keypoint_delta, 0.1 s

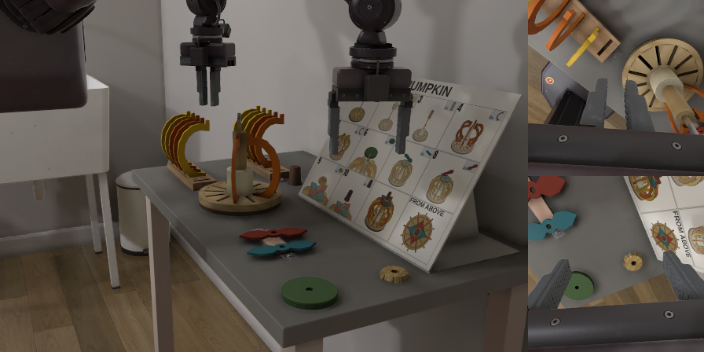R 162 204 884, -1 100 0, 100 1 6, 95. L -118 186 1245, 0 100 -1, 90 -1 -44, 17. Base. Camera 1146, 0 28 96, 100 0 0

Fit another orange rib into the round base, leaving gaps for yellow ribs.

R500500501500500500500500500 L469509537490500490507499513 B500500500
